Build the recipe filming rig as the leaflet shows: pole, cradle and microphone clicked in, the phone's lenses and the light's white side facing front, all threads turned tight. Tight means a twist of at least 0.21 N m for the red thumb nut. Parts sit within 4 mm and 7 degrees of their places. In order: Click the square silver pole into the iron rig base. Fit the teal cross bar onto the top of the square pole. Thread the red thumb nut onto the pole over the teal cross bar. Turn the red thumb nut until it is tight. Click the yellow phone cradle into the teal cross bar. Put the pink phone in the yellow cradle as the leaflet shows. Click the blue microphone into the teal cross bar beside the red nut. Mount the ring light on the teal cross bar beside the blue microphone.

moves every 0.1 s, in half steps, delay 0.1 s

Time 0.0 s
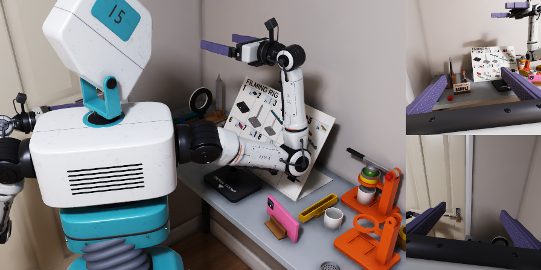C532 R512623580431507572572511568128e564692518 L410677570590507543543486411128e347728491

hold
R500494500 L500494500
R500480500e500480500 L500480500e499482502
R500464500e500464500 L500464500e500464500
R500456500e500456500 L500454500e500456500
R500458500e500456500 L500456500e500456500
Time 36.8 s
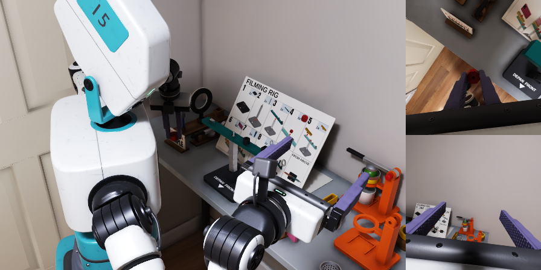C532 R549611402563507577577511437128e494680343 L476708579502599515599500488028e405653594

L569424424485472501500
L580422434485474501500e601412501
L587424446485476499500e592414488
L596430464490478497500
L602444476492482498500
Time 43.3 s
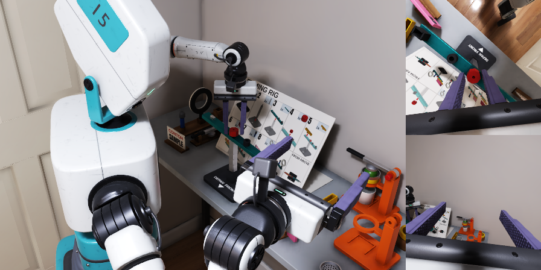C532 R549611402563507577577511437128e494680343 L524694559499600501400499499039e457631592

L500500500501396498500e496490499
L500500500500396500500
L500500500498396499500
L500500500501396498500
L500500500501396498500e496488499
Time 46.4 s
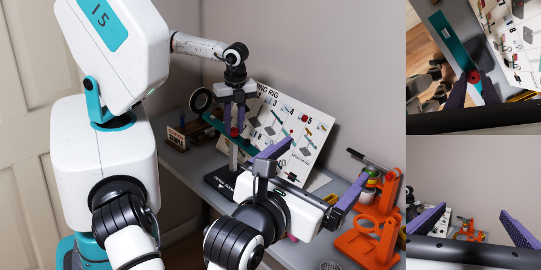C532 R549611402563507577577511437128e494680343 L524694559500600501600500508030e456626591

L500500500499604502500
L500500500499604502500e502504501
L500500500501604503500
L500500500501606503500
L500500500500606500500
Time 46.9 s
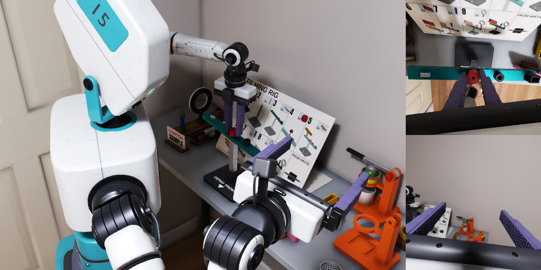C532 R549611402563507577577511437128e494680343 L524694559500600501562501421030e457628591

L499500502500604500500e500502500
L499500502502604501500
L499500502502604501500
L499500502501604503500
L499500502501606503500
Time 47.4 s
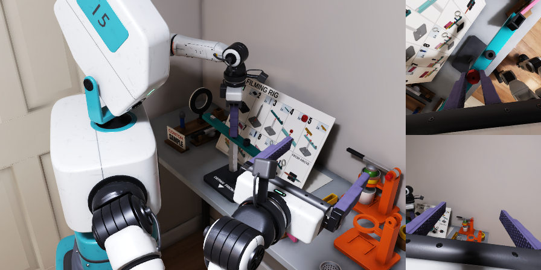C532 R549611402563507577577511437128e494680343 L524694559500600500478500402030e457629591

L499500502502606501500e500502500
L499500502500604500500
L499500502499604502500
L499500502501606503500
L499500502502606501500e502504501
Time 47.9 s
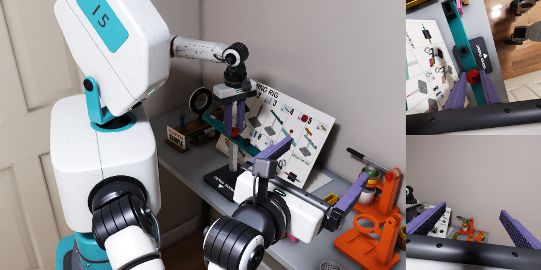C532 R549611402563507577577511437128e494680342 L524694559500600501406500465030e457631592

L501500503500604500500
L501500503499604502500
L501500503501604503500e503500499
L501500503502604501500
L499500502502606501500
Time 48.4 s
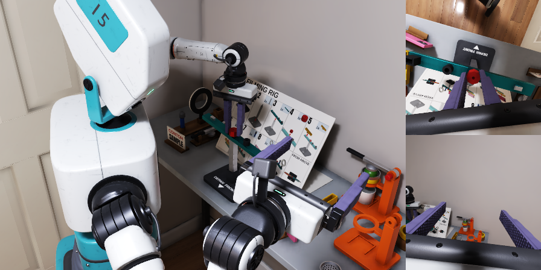C532 R549611402563507577577511437128e494680343 L524694559500600501419499558029e457632592

L499500502502606501500
L499500502501602503511e503498499
L499500502502586501500
L499500502502562501500
L499500502502512501500
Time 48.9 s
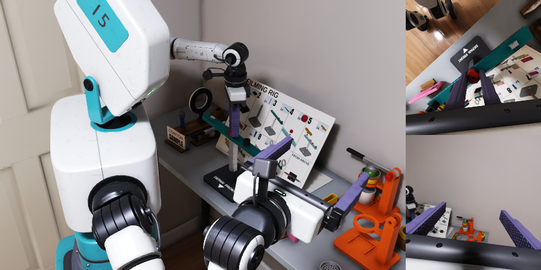C532 R549611402563507577577511437128e494680343 L524694559500600501498499600029e457633592

L499500502502462501500
L500500500500424500500
L501500498500404500500
L501500498501396498500e501490498
L500500500501396498500
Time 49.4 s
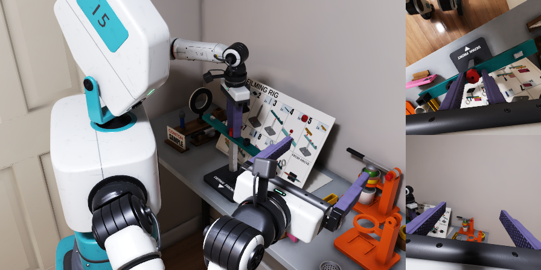C532 R549611402563507577577511437128e494680343 L524694559499600501461499592040e458634592

L500500500500396500500
L500500500500396500500
L501500498501396498500e498494499
L500500500501394498500
L500500500499394497500
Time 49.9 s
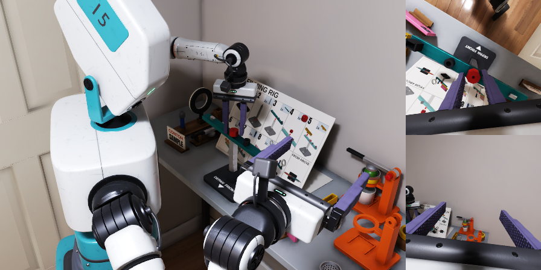C532 R549611402563507577577511437128e494680343 L524694559500600501400500509040e457631592

L500500500498396499500e499488497
L500500500500396500500
L500498500501396498500
L500500500501396498500
L500500500500396500500
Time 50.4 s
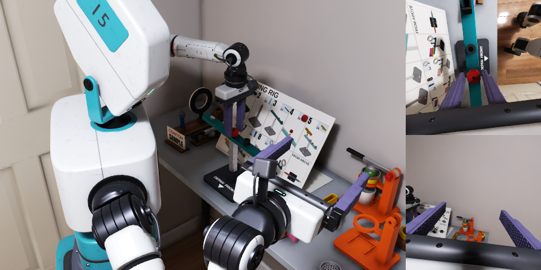C532 R549611402563507577577511437128e494680343 L524694559500600501438501422040e457630591

L500500500500396500500
L500500500501394498500e496490499
L500500500501394498500
L500500500501396498500
L500500500501396498500
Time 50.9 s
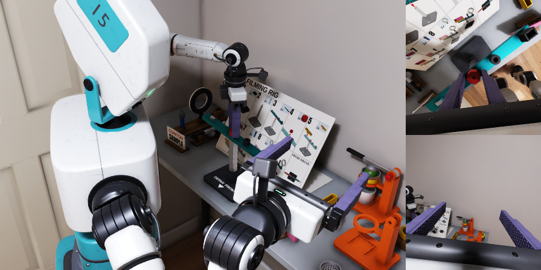C532 R549611402563507577577511437128e494680343 L524694559500600501522501402040e457628591

L500500500500396500500e499490497
L500500500500396500500
L500500500500396500500
L500500500501396498500
L500500500501394498500e499488497
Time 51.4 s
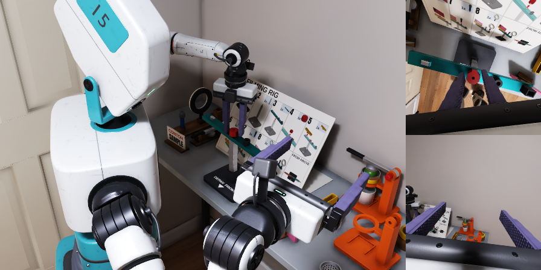C532 R549611402563507577577511437128e494680342 L524694559499600501596501473040e457627591

L500500500501394498500
L500500500500398500484
L500500500500414500500
L500500500500434500500
L502500501501462498500
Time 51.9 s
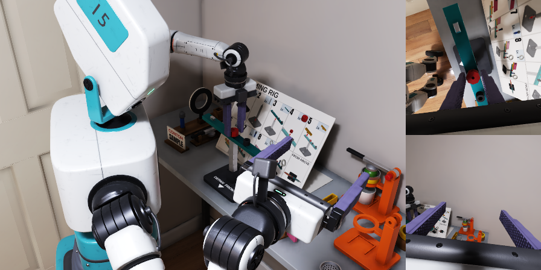C532 R549611402563507577577511437128e494680343 L524694559499600501585500553030e457625590

hold
hold
L502500501500500500490
hold
hold
L502500501500528500500e498496499
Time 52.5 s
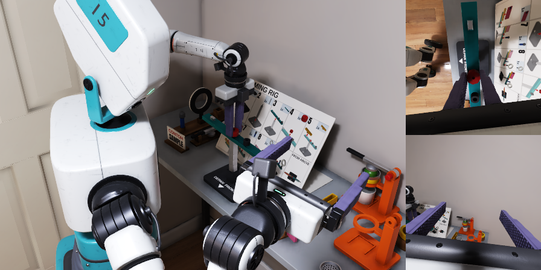C532 R549611402563507577577511437128e494680343 L524694559499600501574500567030e457625590

L502500501500556500500
L502500501500580500500
L502500501500598500500
L500500500499606502500
L500500500499606502500e502504501
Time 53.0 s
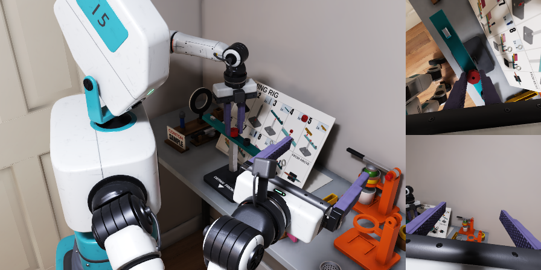C532 R549611402563507577577511437128e494680343 L524694559500600501598500518030e457626590

L500500500499604502500
L500500500499604502500
L500500500499604502500
L500500500501606503500e500500500
L500500500502606501500
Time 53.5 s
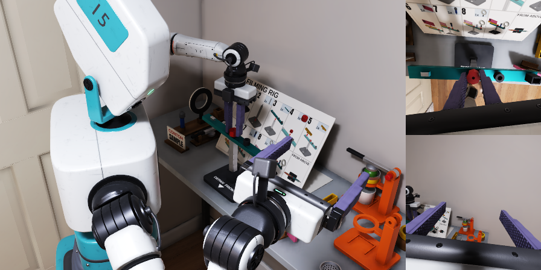C532 R549611402563507577577511437128e494680343 L524694559500600500569500428030e457628591

L499500502502604501500
L499500502502604501500
L499500502502606501500
L499500502502606501500e503500499
L499500502502604501500
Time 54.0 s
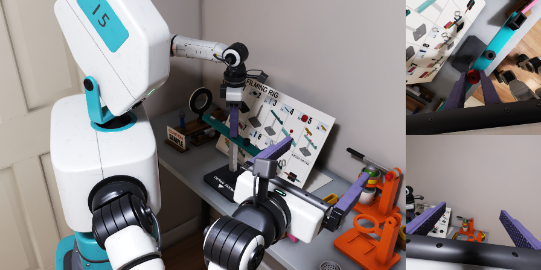C532 R549611402563507577577511437128e494680343 L524695559500600500468500405030e457630592

L499500502502604501500
L499500502502606501500
L499500502502606501500
L499500502501604503500e503498499
L501500503501604503500
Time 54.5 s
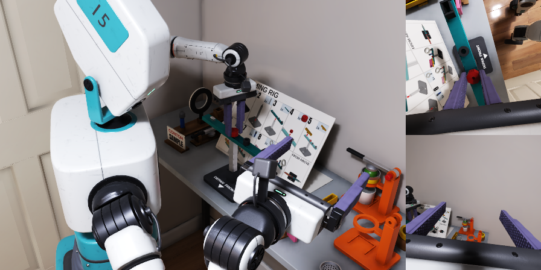C532 R549611402563507577577511437128e494680343 L524695559500600501403500475030e457631592

L501500503502604501500
L501500503499604502500
L501500503501606503500
L501500503502606501500e503498499
L501500503502604501500
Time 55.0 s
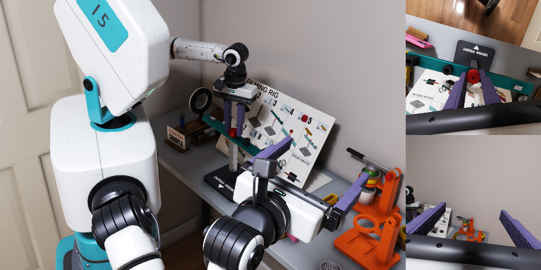C532 R549611402563507577577511437128e494680343 L524695559499600500419499559030e457633592

L501500503502604501500
L501500503502602501510
L501500503502588501500
L501500503502564501500
L502500501502512501500
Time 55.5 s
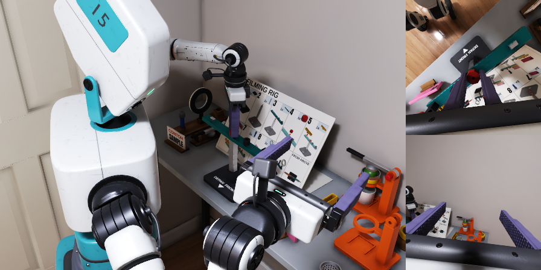C532 R549611402563507577577511437128e494680343 L524695559500600501499499600031e457634592

L501500498500460500500e501492498
L500500500500422500500
L500500500501404498500
L500500500501398498500
L500500500500396500500e498492499
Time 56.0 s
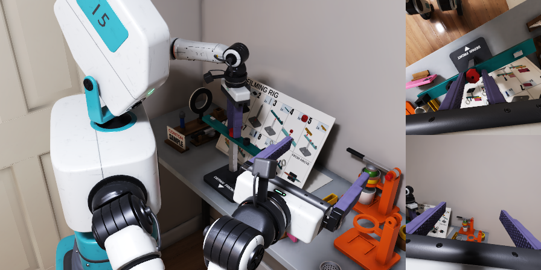C532 R549611402563507577577511437128e494680343 L524695559500600501462499592040e458633592

L500500500500394500500
L501500498501394498500
L498500499501396498500
L498500499499396497500e496490499
L500500500498396499500
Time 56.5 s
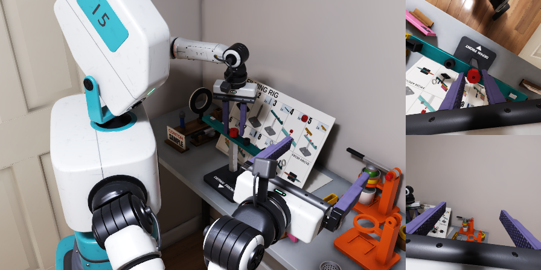C532 R549611402563507577577511437128e494680343 L524695559500600502402499519040e458632592

L500498500500396500500
L500500500501396498500
L500500500501396498500
L500500500501394498500e499488497
L500500500500394500500
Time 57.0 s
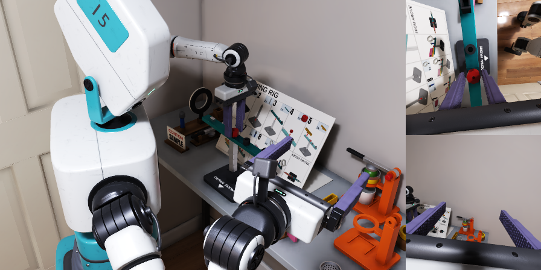C532 R549611402563507577577511437128e494680343 L524695559500600501430501429040e457631592

L500500500500396500500
L500500500501396498500
L500500500501396498500
L500500500501396498500e499488497
L500500500501396498500
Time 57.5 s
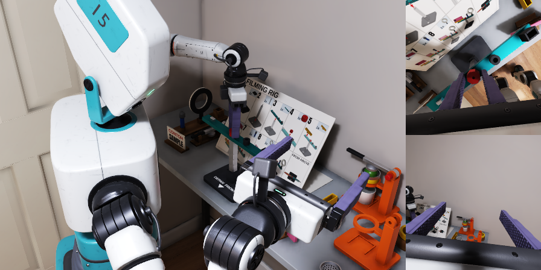C532 R549611402563507577577511437128e494680343 L524695559499600501521501402040e457629591

L500500500501396498500
L500500500498394499500
L500500500498394499500
L500500500500396500500e499488497
L500500500501396498500
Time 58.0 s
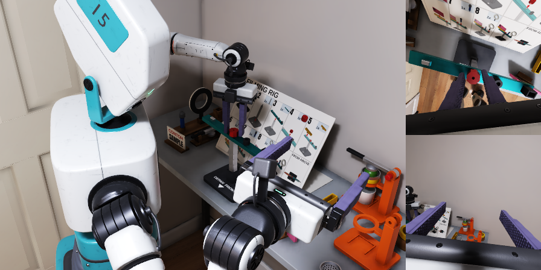C532 R549611402563507577577511437128e494680343 L524695559500600501596501473040e457626591

L500500500501396498500
L500500500500398500484
L500500500500412500500
L500500500500434500500e499492497
L500500500500464500500
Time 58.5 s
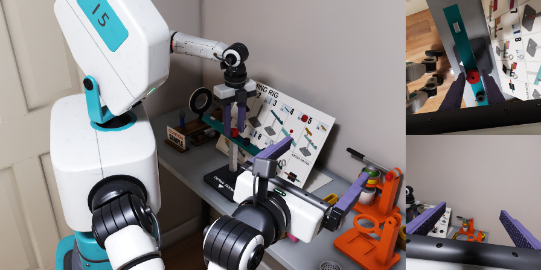C532 R549611402563507577577511437128e494680343 L524695559500600501585500553040e456625590

L500500500500488500500
L502500501500498500500
hold
hold
L502500501500500500490
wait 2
L502500501500526500500
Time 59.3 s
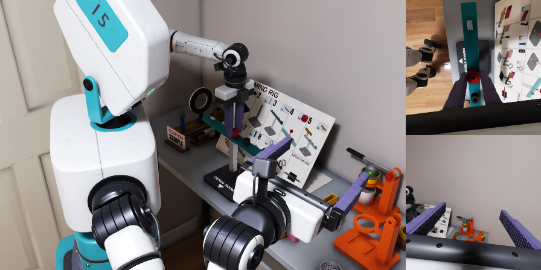C532 R549611402563507577577511437128e494680343 L524695559500600501575500566030e456624590

L502500501500556500500
L502500501500580500500
L502500501500596500500e500500500
L500500500499604502500
L500500500501606503500
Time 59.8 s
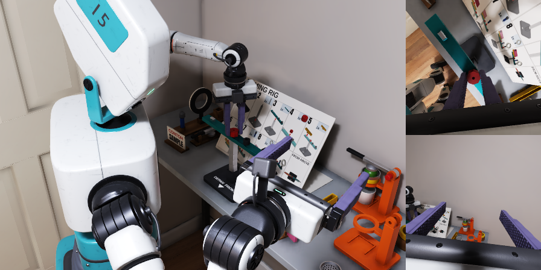C532 R549611402563507577577511437128e494680343 L524695559500600501600500508030e456625591

L500500500501606503500
L500500500501606503500
L500500500501604503500
L500500500501604503500e504504499
L500500500501604503500
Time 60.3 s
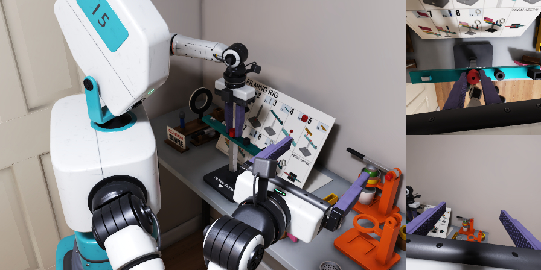C532 R549611402563507577577511437128e494680343 L524695559500600501561500421030e456628591

L499500502501604503500
L499500502501606503500e504504499
L499500502502606501500
L499500502502604501500
L499500502502604501500e503500499
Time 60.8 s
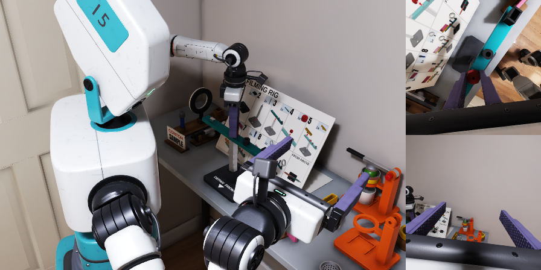C532 R549611402563507577577511437128e494680343 L524695559500600500459500409030e457630592

L499500502502604501500
L499500502502604501500
L499500502502606501500
L499500502502606501500
L501500503502604501500e503500499
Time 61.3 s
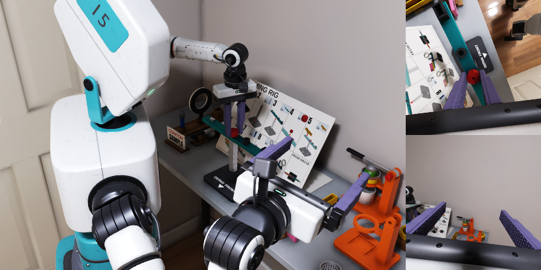C532 R549611402563507577577511437128e494680343 L524695559500600500401500484030e457632592

L501500503502604501500
L501500503502604501500
L501500503502604501500
L501500503502604501500e503498499
L501500503502606501500
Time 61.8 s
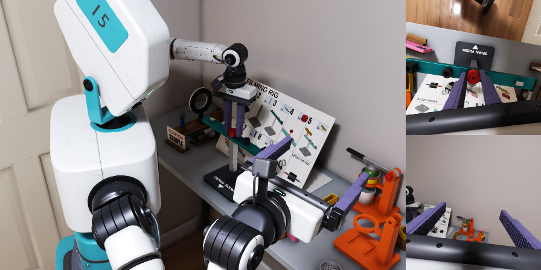C532 R549611402563507577577511437128e494680342 L524695559500600500425500566030e457633592

L501500503502606501500
L501500503502602501510
L501500503502586501500
L501500503502562501500
L501500503502512501500
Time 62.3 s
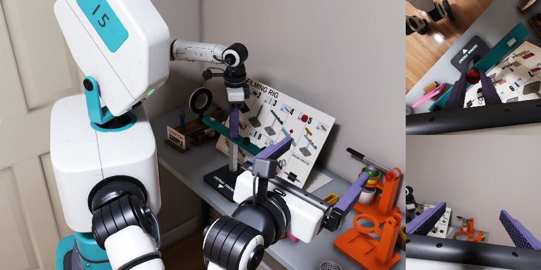C532 R549611402563507577577511437128e494680343 L524695559500600500504500600030e457634592

L502500501502460501500e503490497
L501500498502424501500
L500498500502404501500
L500500500501396498500
L500500500501396498500e498492499
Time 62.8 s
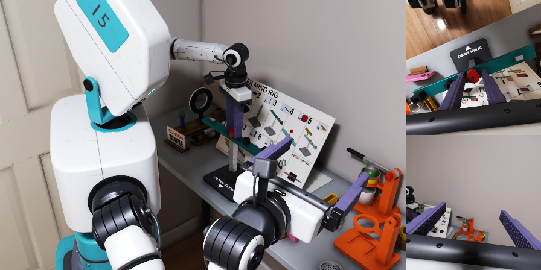C532 R549611402563507577577511437128e494680343 L524695559500600501444499583040e458633592

L500500500500396500500
L501500498500396500500
L498502499501396498500
L498500499501394498500e496494501
L500498500499394497500
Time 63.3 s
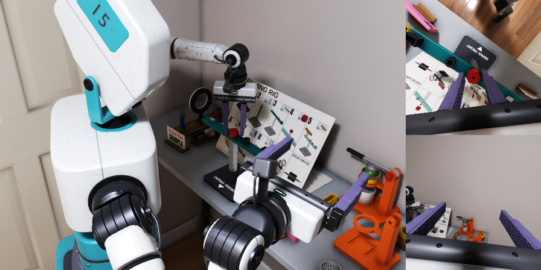C532 R549611402563507577577511437128e494680343 L524695559500600502400499509040e458632592

L502500501499396497500
L500502500500396500500e499488497
L500500500500396500500
L500498500501396498500
L500500500501396498500
